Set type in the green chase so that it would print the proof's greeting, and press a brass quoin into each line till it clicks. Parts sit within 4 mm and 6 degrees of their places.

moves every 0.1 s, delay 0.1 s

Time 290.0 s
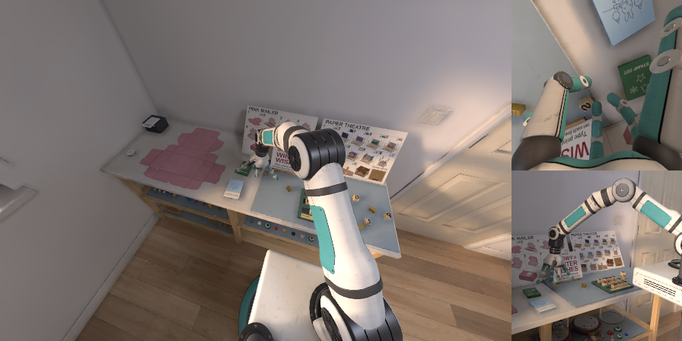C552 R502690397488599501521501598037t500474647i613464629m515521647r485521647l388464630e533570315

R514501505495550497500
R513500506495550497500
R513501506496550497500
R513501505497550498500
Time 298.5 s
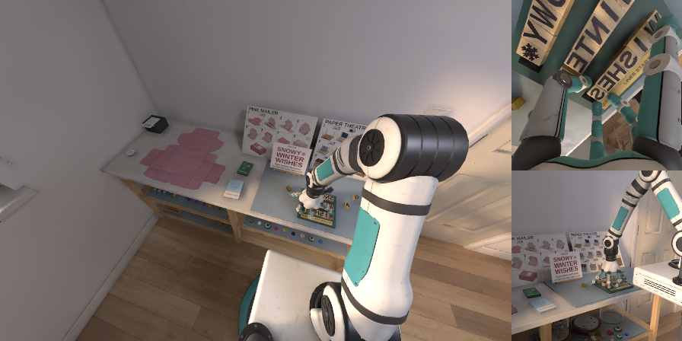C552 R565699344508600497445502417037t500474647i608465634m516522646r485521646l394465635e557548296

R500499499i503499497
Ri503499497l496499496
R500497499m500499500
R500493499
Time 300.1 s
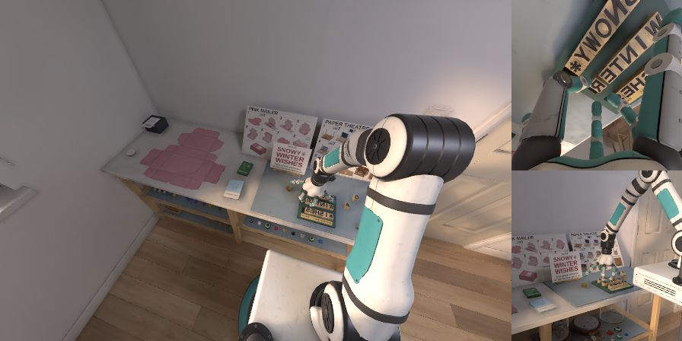C552 R567693357500600500449500414036t500474647i610465631m516521646r485521646l387463629e560548296

R501505499
R501511499500499500500t500502500i502499498m499500500r501499500
R501512499t500505500m497497500r503496500
R500510499t500505500m495494500
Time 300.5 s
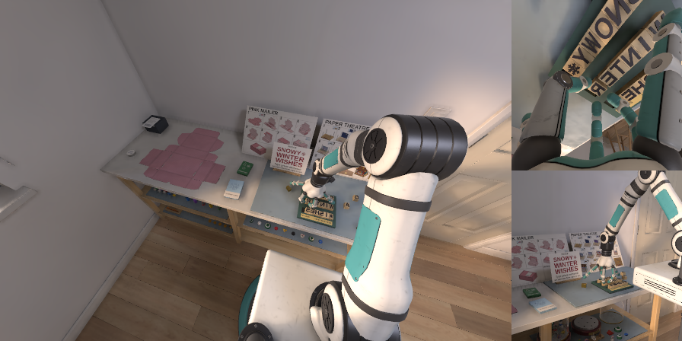C552 R568696357500600500449500414035t500474647i610464632m515521646r485520646l387463629e560550298

R500506499t500505500m498497500r503496500
Rt500505500i502499498m497496500r503496500
R501500499t500500499m501500500r503496500
Rt500503498m498497498r501499499l501500501
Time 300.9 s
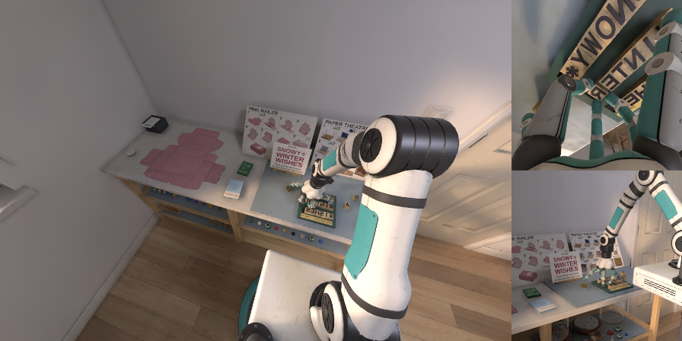C552 R567699357500600500449500414026t500479647i611464631m513518647r488516647l387463629e560551300

Rt500506496i499500501m496494496r502497497l504501504
Ri495502505m496494497r502498498l506502505
Rt500505498i494502506m497495498r501499499l506502505
R501499499i494502505l506502505
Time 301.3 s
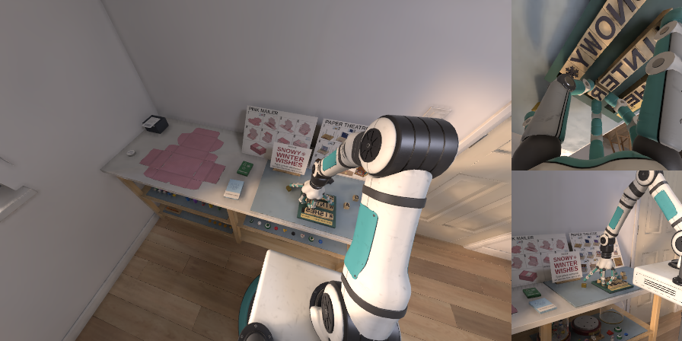C552 R568699357500600500449500414025t500480646i609464632m513518646r489515646l391465633e560551300

R502498498i496501503l506502505
R503498498i497501502r502499499l506502505
R504499498l506502504
Rm496494497l505501503
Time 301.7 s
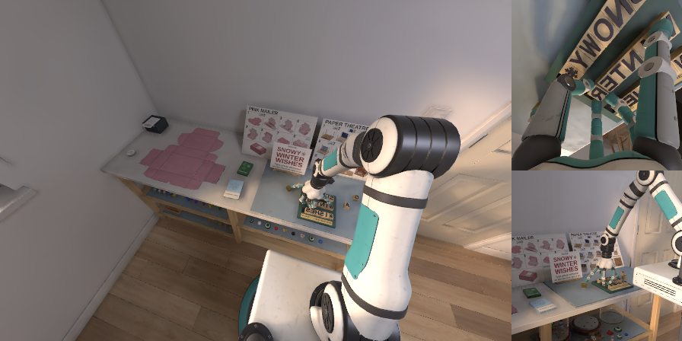C552 R568699356500600500449500414025t500480646i602467638m513518647r489515646l398467638e561551300

R502500498t500503499i501500499m497495498l502501501
Rt500501500m499498500r501500500l498499499
Rt500499500i501500499m501500500r500501500l497499498
Rm501501500r500501500
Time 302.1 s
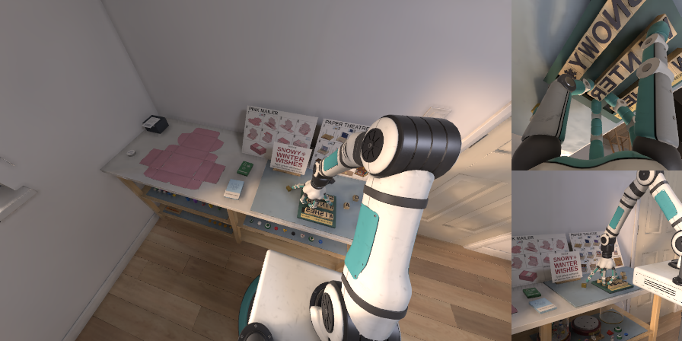C552 R569698356501600500449500414026t500479647i601467639m512519647r488515646l400467639e561551300

Rr500501500
R501500499t500499500m501501500r499501500
Rt500497500i502499498m502502500r498503500
Ri503499498m503503500r498504500
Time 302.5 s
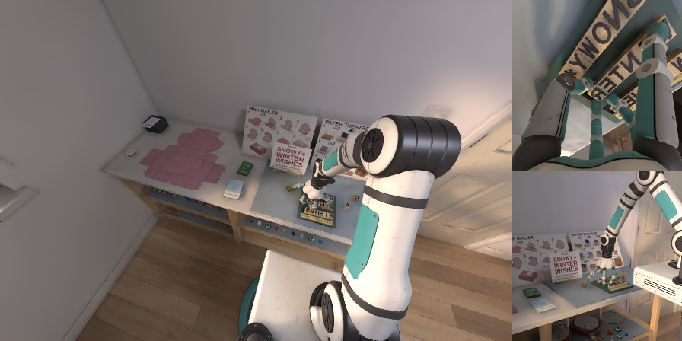C552 R569698356501600500449500414029t500478646i600468640m513520647r487517646l398467638e561551300

Rm502502500r499503500
Rt500499500i504499497r500501500
hold
hold
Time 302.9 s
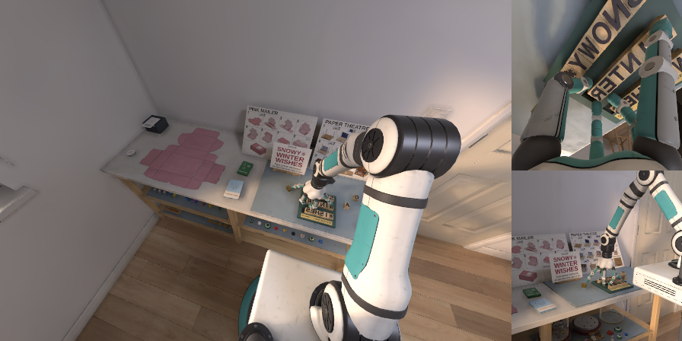C552 R569699356501600500449500414034t500476646i603467638m516522647r486519646l398467638e561551300

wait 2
R501495499
R502489498500503500500
R506485495500511500500t500499500i503499498r499500500l498499499
R511484492500521500500i506498495m500499499r499501500l493498495
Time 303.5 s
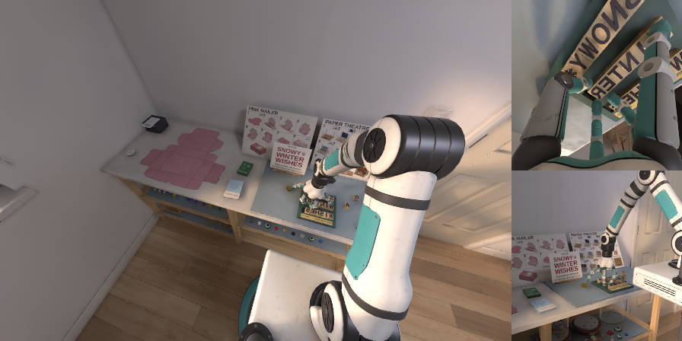C552 R569697356501600500448500415034t500475646i602467639m516522647r486519646l398467638e561550298

R517487489500533501500i508497493l492498494
R522492487500543500500t500499500i508497493r499502500l493498494
R525496485500548500500i506498494l495498495
R525497484500549500500i504499496l497499497
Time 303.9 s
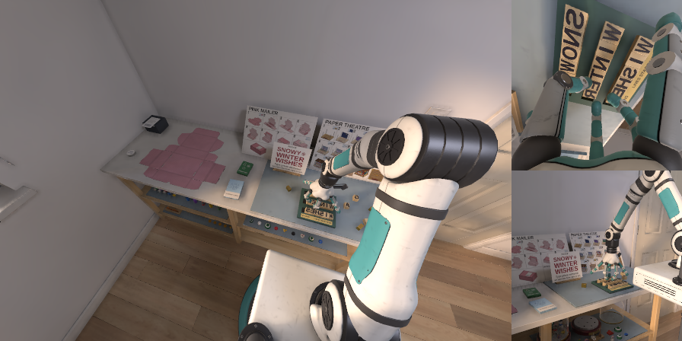C552 R576692352500600500415500447035t500475646i608465633m515521646r485520646l391465633e564547293

R525496484500549500500l497499497
R525496484500549500500l497499497
R526496485500549500500l496499496
R526497485500550499500
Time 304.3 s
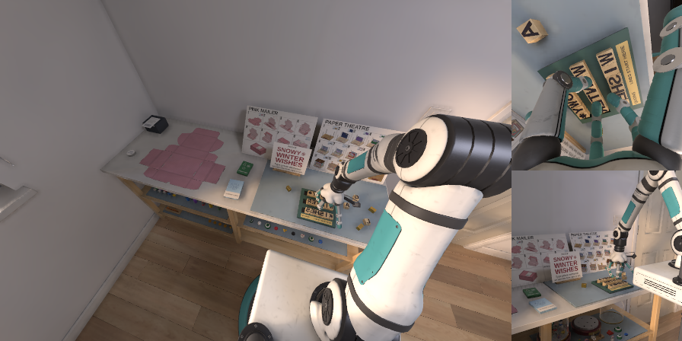C552 R586690346500600500401500517036t500474646i612464629m515521646r485521646l390464632e568545289

R525497484500550499500
R524498484500549500500l497499498
R525500484500549500500
R525501484500549500500l497499497
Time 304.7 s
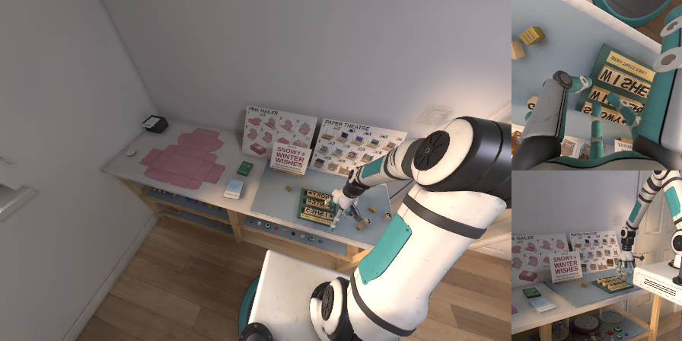C552 R597689339500600500439500579036t500474646i612464629m515521646r485521646l390464632e572544286

R525502485500549500500l498499498
R525502485500550500500
R525502484500550500500
R525502484500549500500
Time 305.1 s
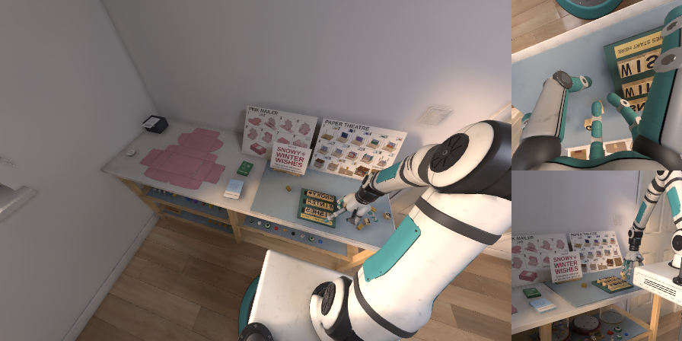C552 R608690333500600500508500600036t500474646i612464629m515521646r485521646l387463629e577544283

R525502484499549500500
R525503485499549500500
R523504486500545499500
R519505487500539499500
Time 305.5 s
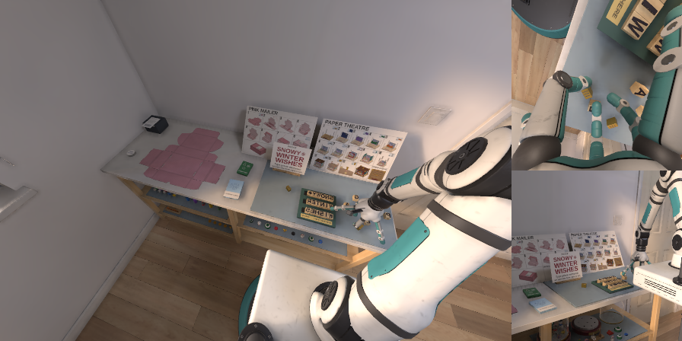C552 R619692327499600500573501568036t500474646i612464629m515521646r485521646l387463629e583545282

R513505491500527500500
R507505495500515500500
R503503497
R500501499
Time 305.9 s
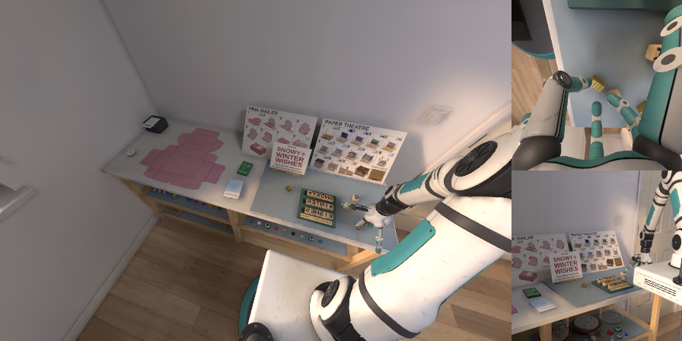C552 R625694323500600500595500532036t500474646i612464629m515521646r485521646l387463629e587547282

hold
R499499499500500500500
R500500499
R500505499
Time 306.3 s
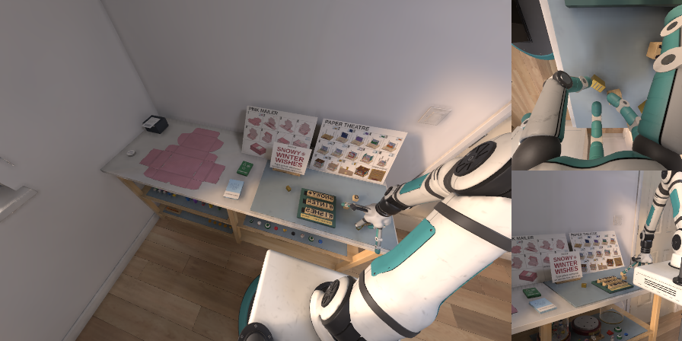C552 R625695323500600500595500531036t500474646i612464629m515521646r485521646l387463629e587547282

R499511500500499500500t500501500m499499500
R499512500t500505500m497496500r502497500
R499510499t500508500m495494500r505494500
R500506499t500510500m494492500r506491500
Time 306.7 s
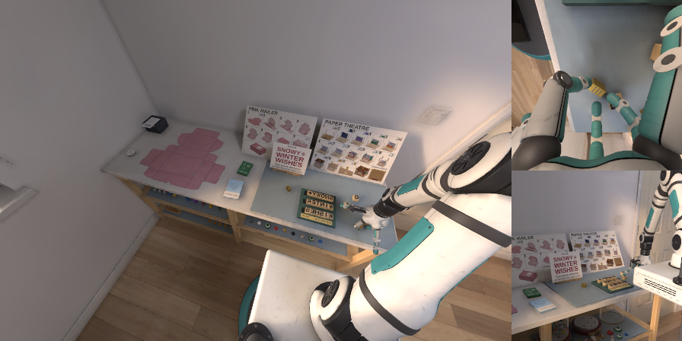C552 R624699323500600499595500532035t500475646i612464629m515520646r485521646l387463629e589549284

Rt500502499m499499499r501499499l501500501
Rt500504497i498501502m499497497r500499498l504501503
R500501499t500505496i495502505m498495496r500500498l506502505
Rt500507497i494502505m497493497r502498499l506502505
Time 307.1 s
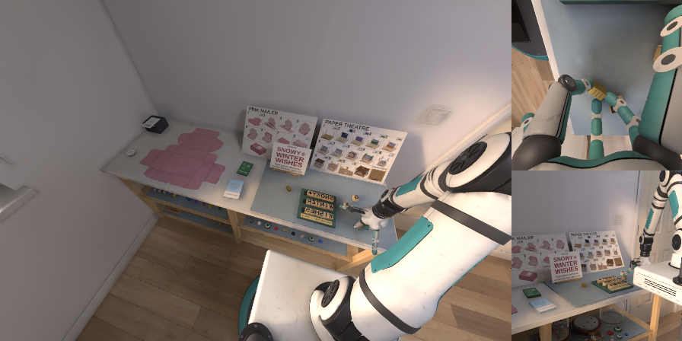C552 R625700323500600500595500532026t500479647i612464629m512518647r488516645l388463629e590550285

Ri494502505l506502505
Ri494502505l506502505
Ri494502505l506502505
Ri494502504m496493497l506502504
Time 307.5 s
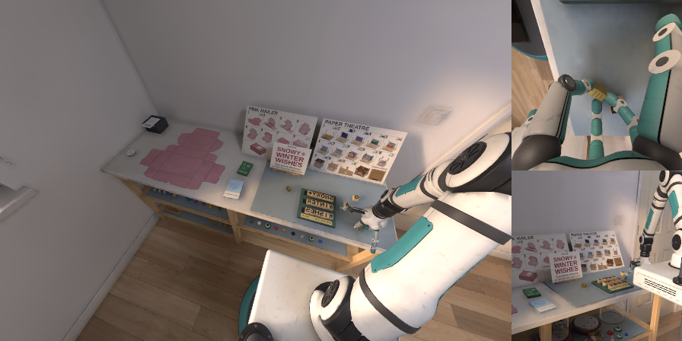C552 R625700323500600500595500532024t500481646i606466635m512518647r490514645l395466636e590550285

R499500499i494502504l506502504
Ri493502504l506502504
Ri493502504m497492497l507502504
hold
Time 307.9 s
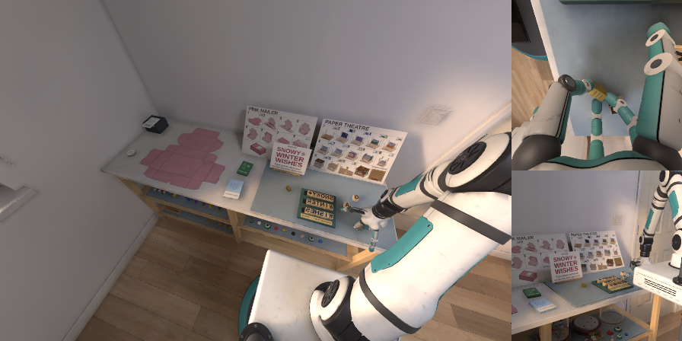C552 R624700323500600500595500532024t500481646i599468640m512518647r490514645l402468640e590550285

Ri493502503l504502502
R499497498t500505498m498493497l503502502
R499492498t500504498i497501501l503501501
R499485500501498500500i501500500r501500500l501500500
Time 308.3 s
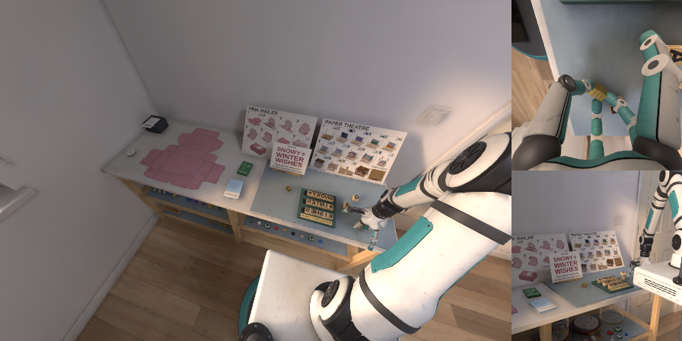C552 R624700323500600500595500532024t500480646i591471644m512518647r490514645l407470644e589550285

R498477502501495499500i502499499r500500499
R494476505500487499500t500504498i503499499r499500500l498499499
R487482509500476500500r499500500l498499499
R481489514501466500500i502499499l498499499
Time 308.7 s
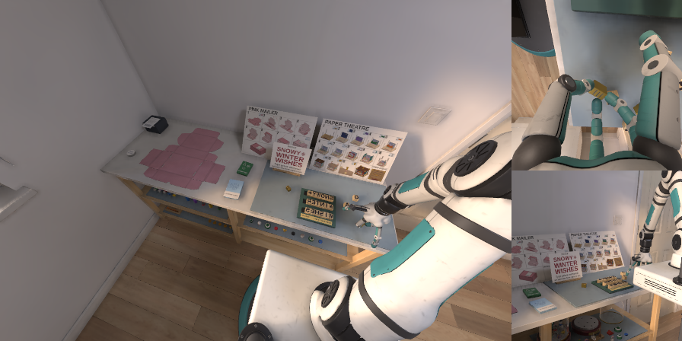C552 R623692324501600500591499541024t500480646i592470644m513518647r490514644l409470644e585545281

R477493518502458499500m497494497l498500499
R476495519502454499500i501499499l498500499
R475496519501453499500
R475496519501453498500
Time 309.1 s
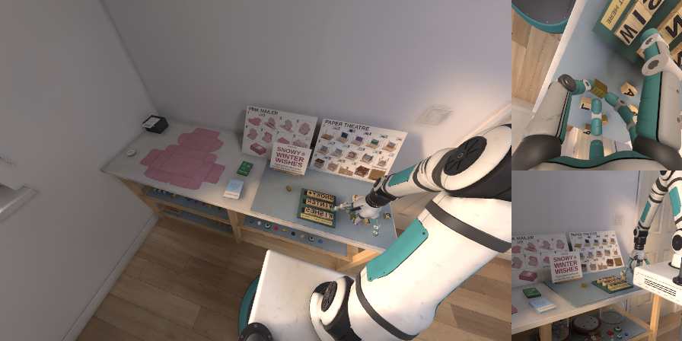C552 R614689332501600502553497585024t500480646i594469643m513518647r489514644l406470643e579544281

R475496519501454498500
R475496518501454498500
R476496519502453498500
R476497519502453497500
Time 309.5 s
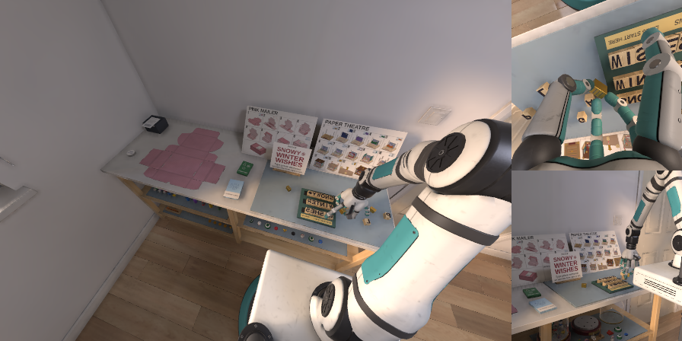C552 R603688340502600504487496599024t500480646i594469642m513518647r489514644l406470642e574543284

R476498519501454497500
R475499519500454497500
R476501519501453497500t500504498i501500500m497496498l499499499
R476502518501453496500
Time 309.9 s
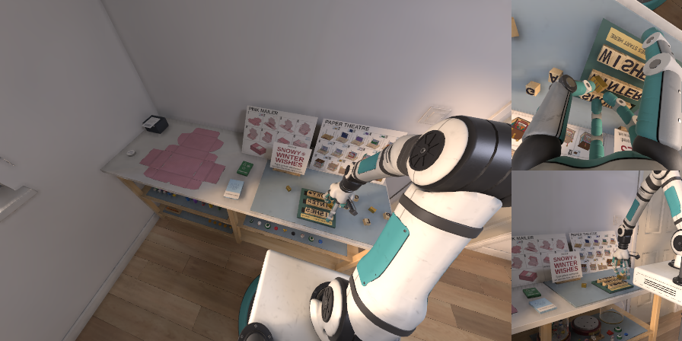C552 R593687349502600507426497567019t500483645i594469642m511514645r489514644l406470642e569544286

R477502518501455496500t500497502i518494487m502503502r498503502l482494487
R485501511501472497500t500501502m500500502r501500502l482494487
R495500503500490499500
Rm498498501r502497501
